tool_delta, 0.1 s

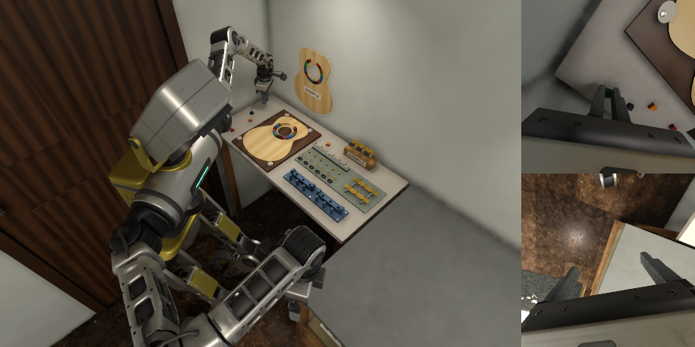R 37 728 266, 0 100 0, 31 0 95, 110. L -49 916 1236, -5 100 3, -36 1 -93, 13. Base. Camera 950, -6 76 65, 100 8 0

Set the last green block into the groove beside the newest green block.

R500500500 L541537488502499478487 B500500500
